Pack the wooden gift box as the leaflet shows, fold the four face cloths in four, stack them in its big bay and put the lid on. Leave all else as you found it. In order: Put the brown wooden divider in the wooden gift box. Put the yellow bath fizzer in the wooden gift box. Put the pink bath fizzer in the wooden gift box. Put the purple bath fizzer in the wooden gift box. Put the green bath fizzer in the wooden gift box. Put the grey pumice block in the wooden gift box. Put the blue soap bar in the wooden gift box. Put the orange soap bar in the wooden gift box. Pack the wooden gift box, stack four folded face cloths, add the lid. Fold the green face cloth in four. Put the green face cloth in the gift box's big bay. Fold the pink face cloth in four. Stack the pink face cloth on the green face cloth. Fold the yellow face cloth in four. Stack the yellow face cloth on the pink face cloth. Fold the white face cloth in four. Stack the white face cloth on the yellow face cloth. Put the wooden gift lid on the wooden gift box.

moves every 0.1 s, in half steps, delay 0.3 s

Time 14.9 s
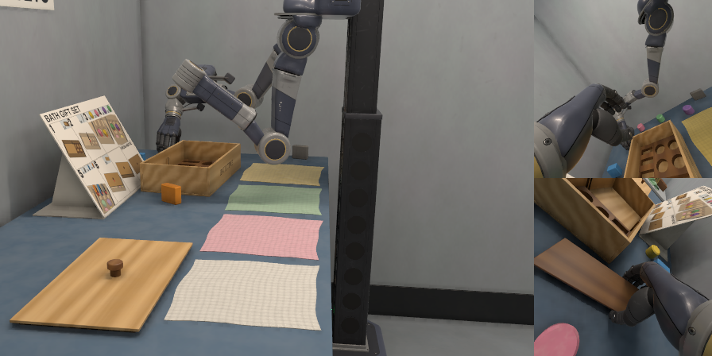C515 R415616759500600500490500401063t516509624i521587625m504587625r487588621l473584609e485563761 L459550675506571570493570429040t515481624i521426625m504425625r488425622l472423609e506582633

R502440499
R502438499
R500438500
R500444500
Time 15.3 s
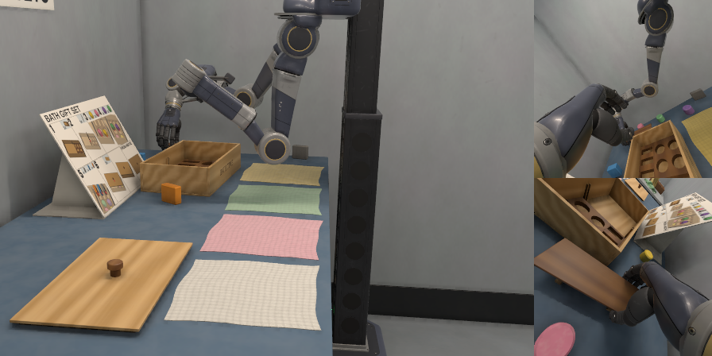C515 R415607759500600500490500401063t516509624i520587625m504587625r487588621l473584609e484563761 L459550675507571570493571429040t515481624i521426625m504425625r488425622l472423609e506582633

R502456499
R502474499
hold
hold
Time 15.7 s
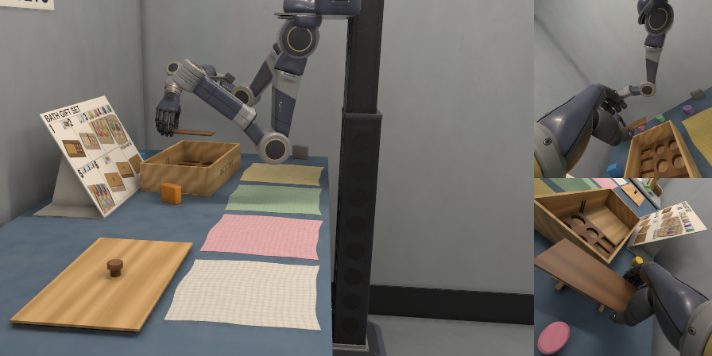C515 R415594759500600500490500401063t516509624i520587625m504587625r487588621l473584609e482561762 L459550675507571570493571429040t515481624i521426625m504425625r488425622l472423609e506582633

hold
R507494487496500501500t499522498i501487500l499500500
R513486472489500501500
R521478458484498500500
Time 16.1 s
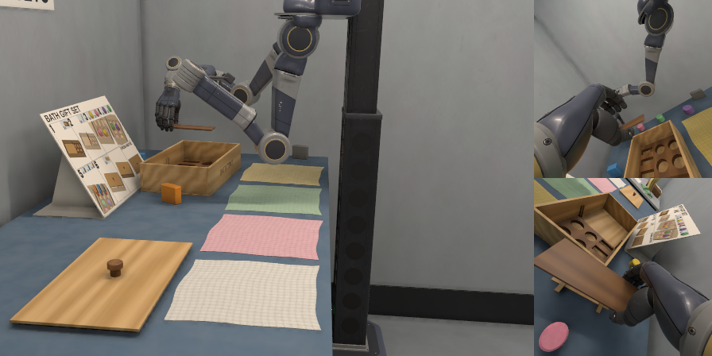C515 R415590759500600500490500401063t516509624i520587625m504587625r487588621l473584609e482560763 L459550675506571570493571429040t515481624i521426625m504425625r488425622l472423609e506582633

R524472446479498501500
R525472442479500503500
R527472443479500503500e524522494
R527474441477498500500e530520505
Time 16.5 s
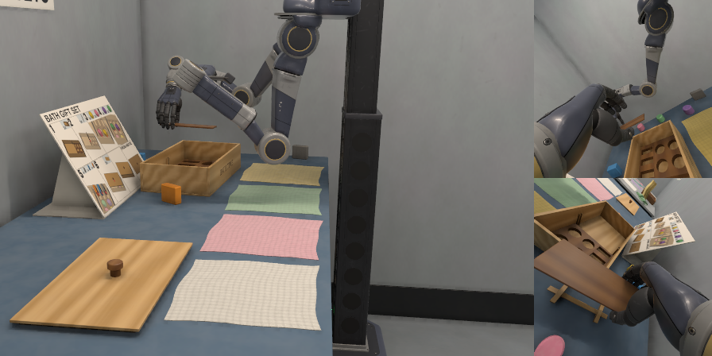C515 R417587753500600492490492401063t515509624i522587625m504587625r487588621l472584609e483562760 L459550676506571570493570429040t515481624i521426625m504425625r488425622l472423609e506582633

R526476440477498500500e530518505
R524478440477500502500e531518502
R522480438475500502500e531520500
R525482436475500502500e530520489
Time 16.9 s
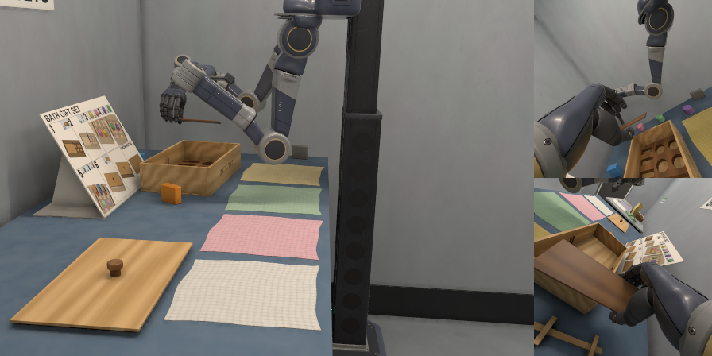C515 R422581740498597476491476403063t514509624i522587625m504587625r487588621l472584609e488567758 L459550675507571570493571429040t515481624i521426625m504425625r488425622l472423609e506582632

R525482436477500502500
R522482438477500502500
R522482438477500502500
R525482436477500502500t501523497i499488500l501500500
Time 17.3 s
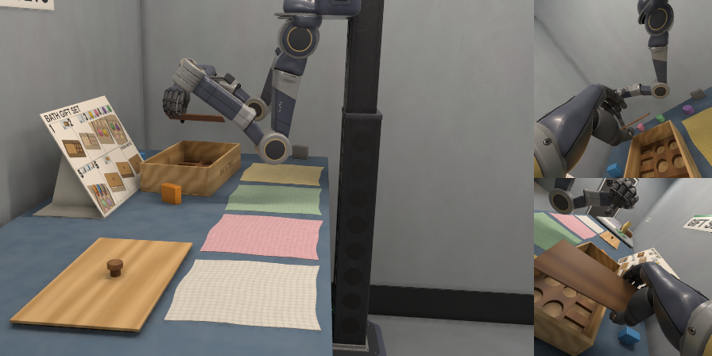C515 R427576726497591459492459409063t514509624i522587625m504587625r487588621l472584609e495571758 L459550675507571570494571429040t515481624i521426625m504425625r488425622l472423609e506582632

R524482438477500502500
R524482438477500502500
R524484438479500501500
R519488449483500502500
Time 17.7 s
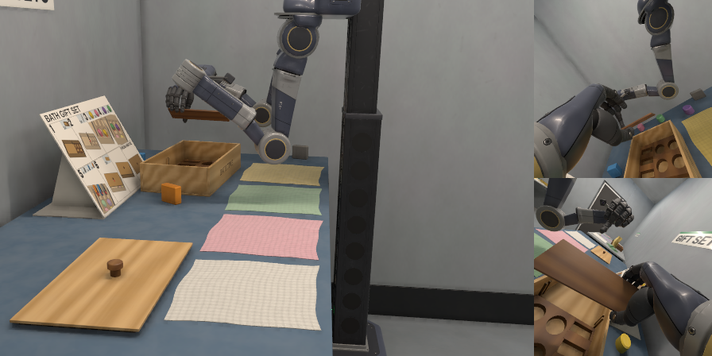C515 R432571711495583444493444418063t514509624i521587625m504587625r487588621l472584609e501576751 L459550675507571570494571429040t515481624i521426625m504425625r488425622l472423609e506581632

R513490464487500501500
R508496484492500500500
R503500495
hold
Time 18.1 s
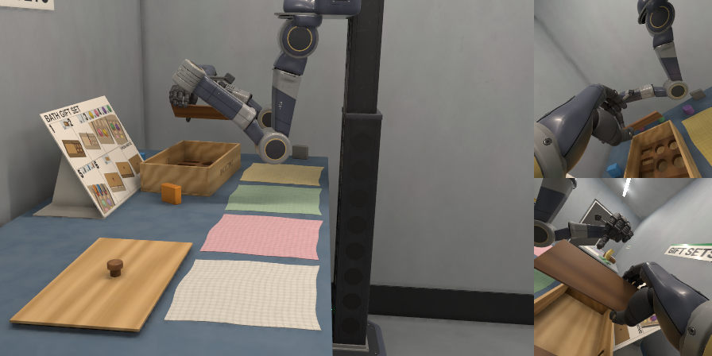C515 R436567698494573432493432427063t515509624i521587625m504587625r487588621l473584609e507579746 L459550675507571570493571429040t515481624i521426625m504425625r488425622l472423609e506581632

hold
L502510507
L504522517
L504532526501500502500
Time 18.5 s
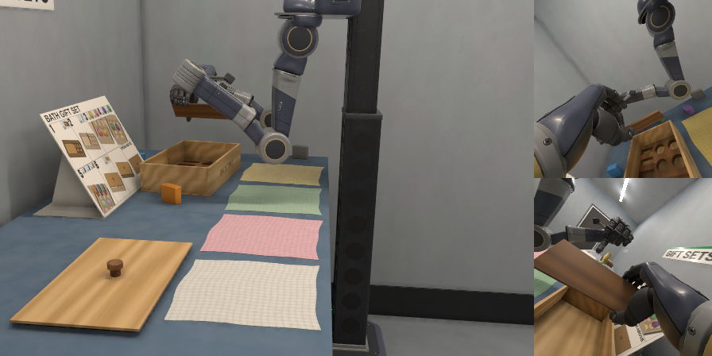C515 R437566695494571429493429430063t515509624i521587625m504587625r487588621l473584609e508579745 L459550675506571570493571429040t515481624i521426625m504425625r488425622l472423609e506581632

L504538532
L504536532
L503530528
R502500500 L504528526
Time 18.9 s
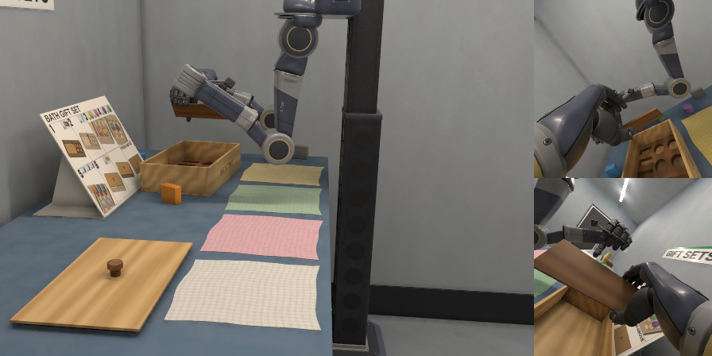C515 R437566695494571429493429430063t515509624i521587625m504587625r487588621l473584609e508579745 L459554679506571571493571430040t515481624i521426625m504425625r488425622l472423609e510582633

L504524524
Rt502523498l499500500 L504520517
L503514513
hold
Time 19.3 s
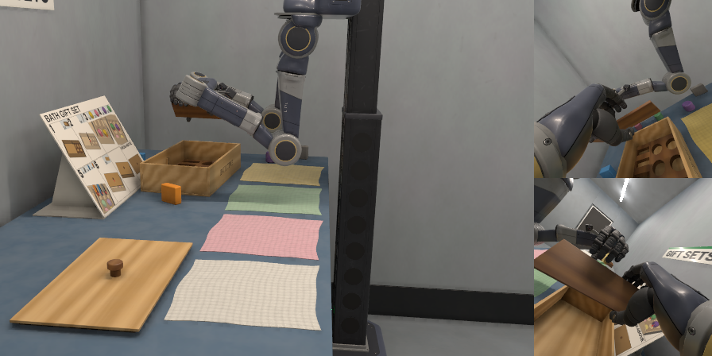C515 R437566695494571429493429430063t515509624i521587625m504587625r487588621l473584609e508579745 L459561685506570571493571430040t515481624i521426625m504425625r488425622l472423609e515583633

hold
hold
Lt500496500i500505500m500504500r500505500l500505500
L502502500
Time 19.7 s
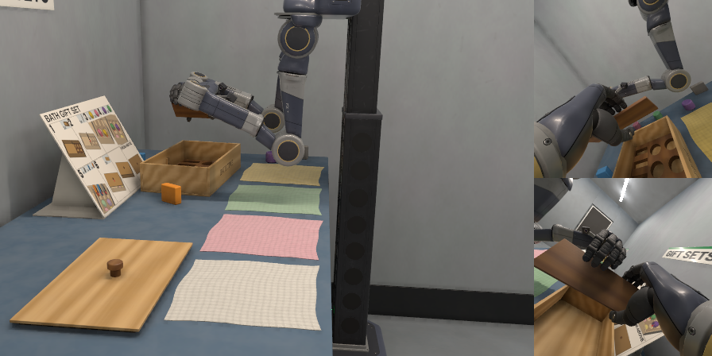C515 R437566695494571429493429430063t516509625i521587625m504587625r487588621l472584609e508579745 L459564689506571571493571430040t515481624i521426625m504425625r488425622l472423609e517583633

Lt500496500i500505500m500504500r500505500l500505500
Lt500496500i500505500m500504500r500505500l500505500
Li500505500m500504500r500505500l500505500
Lt500497500i500505500m500504500r500505500l500505500
Lt500496500i500505500m500504500r500505500l500505500
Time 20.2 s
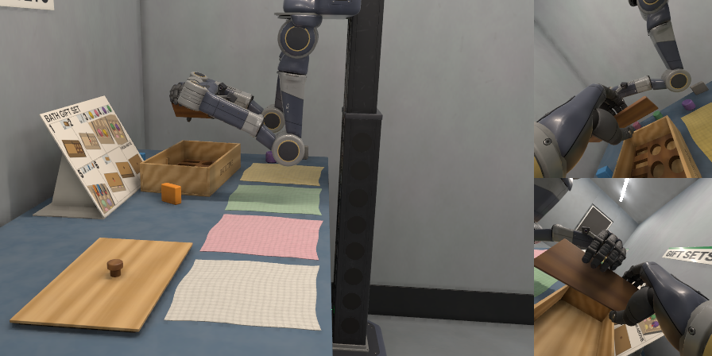C515 R437566695494571429493429430063t516509625i521587625m504587625r487588621l472584609e508579745 L459564689506570571493571430032t515477624i521431625m504429625r488430622l472428609e517583633

Lt500496500i500505500m500504500r500505500l500505500
Rt500523497m500495500l501500500 Lt500496500i500505500m500504500r500505500l501506500
Lt500496500i500505500m500504500r500505500l501506500
Lt500496500i500505500m500504500r500505500l500506500
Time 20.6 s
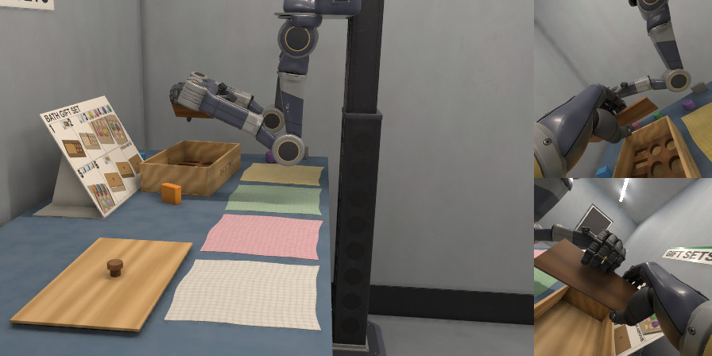C515 R437566695494571429493429430063t516509625i521587625m504587625r487588621l472584609e508579745 L459564689506570571493571430023t515474624i521437625m504434625r488436622l472434609e517583633

Lt500496500i500505500m500505500r500505500l500505500
Lt500496500i500506500m500505500r500506500l500505500
Lt500496500i500506500m500505500r500500499l500504500
Lt500495500m500505500r500498499l500501500
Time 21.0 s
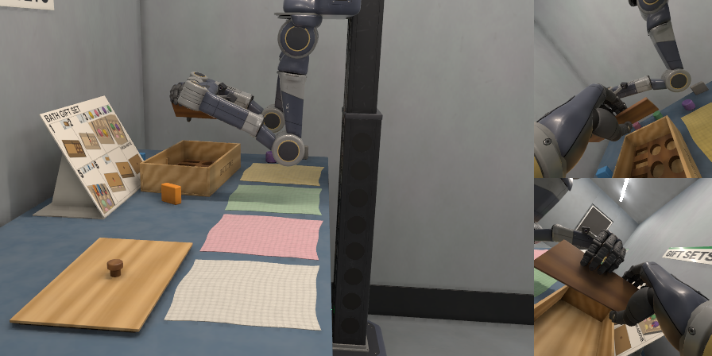C515 R437566695494571429493429430063t515509625i521587626m504587625r487588621l473584609e508579745 L459564689506570571493571430013t515469624i521443626m504439625r488442622l473441609e517583633

L502502499t499500500i500502499m500505500
Lt500498500i500504499m499500500r500499500l501502499
Lt501488496i499509497m500501499
Lt503476491i499512495m500503497r500502499
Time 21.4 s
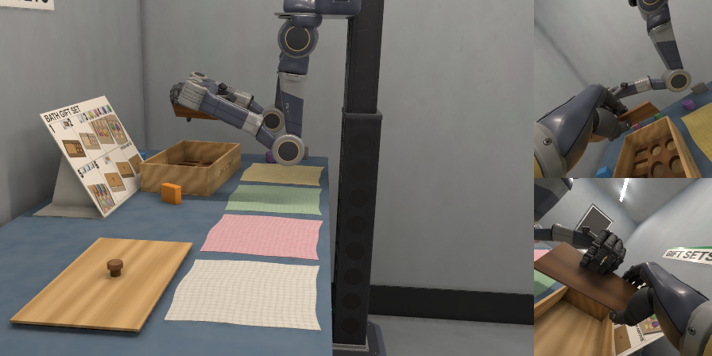C515 R437567695494571430493429430063t515509625i521587626m504587626r487588621l473584609e508579745 L459564689506570571493571430004t515466625i521447626m504445625r488444621l472445610e517583633

Lt504469486i498516493m501506496r500503499
Lt503471488
Rm500494499r501496500l499499501 Lt503472488i497518492m500507497
hold
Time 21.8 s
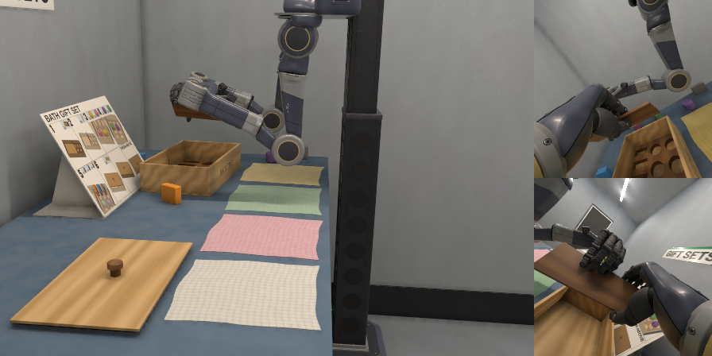C515 R437566695494571430493429430063t515509625i521588626m504587626r487588621l473585609e508579745 L459564688506570571493571430002t515465624i521449626m504446625r488443621l472445609e517583633

hold
Rt500517499i500490500m500496500r500497500
Rt500506500i500497500m500498500r500499500
Rt500499500i500501500m500501500r500501500l500501500
Rt500498500i500502500m500502500r500502500l500503500
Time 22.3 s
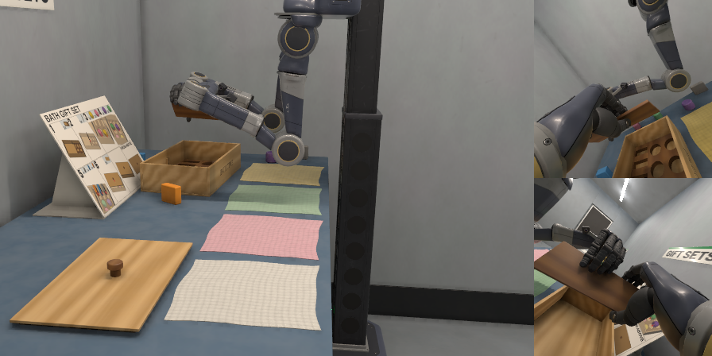C515 R437567695494571430493429430064t515509625i521588626m504587626r488588621l472584610e508579745 L459564689506570571493571430001t515463624i520448626m503446625r487445621l472445609e517583633

Rt500497500i500503500m500503500r500504500l500504500
Rt500497500i500504500m500504500r500505500l500504499
Rt500487500i500512500m500512500r500510500l500512495
Ri500509500m500510500l500509497
Rt500492499l500508497
Rl499506497
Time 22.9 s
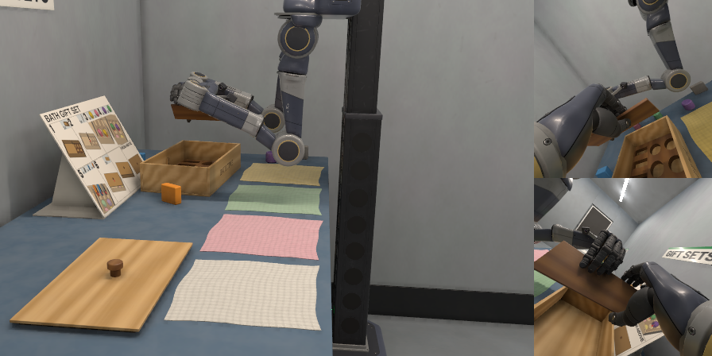C515 R437566695494571429493429430071t515505625i521591626m504591626r488593621l472589609e508579745 L459564688506571571493571430000t515463624i520448626m503447625r488445620l472446609e517583633

hold
Li499520491m501506497r500501500l499501500
hold
hold
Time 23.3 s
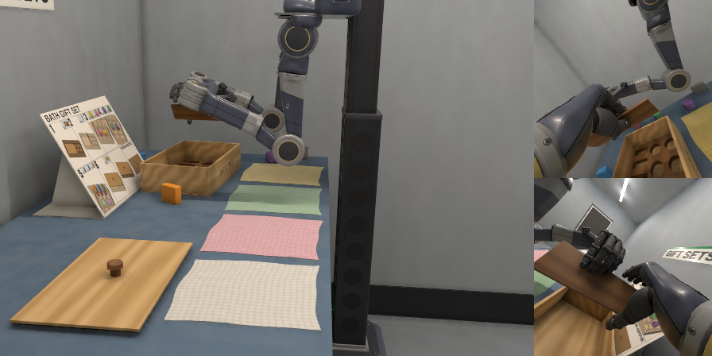C515 R437566695494571429493429430092t515494624i521600626m504601626r488600621l473598606e508579745 L459564688506571571493571430000t515463624i520448626m503447625r488445620l473446609e517583633

R504494507
R504484517
R505472528
R506466534
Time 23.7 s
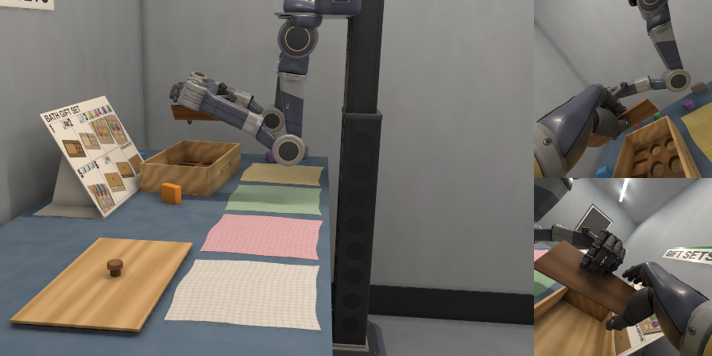C515 R437566695494571429493429430092t515493624i521600626m504601626r488600621l473597606e508579745 L459564688506570571493571430000t515463624i520448626m504447625r487446620l471447609e517583633

R505470530
R505478522
R503488511
hold
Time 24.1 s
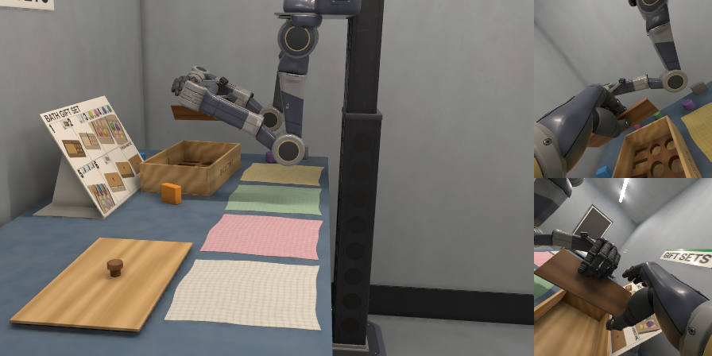C515 R438561701494571430493429430092t515493624i521600626m504601626r488600621l473597606e506578747 L459564688506570571493571430000t515463624i520448626m504447625r487446620l471447609e517583633

hold
R500502506504504499500t500506501i500497500m500497500r500496500l500495502 L500502500498500501500
R501504513509506496500t500513501i500489500m500489500r500488500l500494502 L500506502493502502500
R501504521514510493500t500513500r500488500l500495502 L499508506487502501500r500501500l501502500
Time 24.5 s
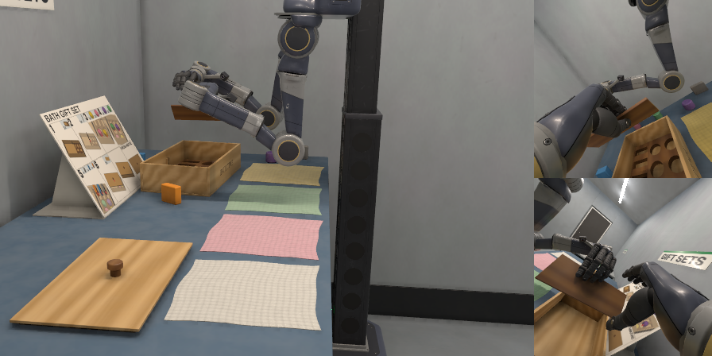C515 R438558704494571429493429430092t515493624i521600626m504601626r488600621l473597606e504578748 L459564688506570571493571430000t515463624i520448626m504447625r487446620l471447609e517583633

R499504527519514490500i500491499m500489499r500495500l499498501 L497510505483502502500
R499504529519514488500i500499500m500500499r500497500 L495512505483502504500
R499504527519514488500i500499500m500498500r500498500 L495512505483502504500
R499506527519514490500t500505500i500497500m500498500 L495512505483502504500
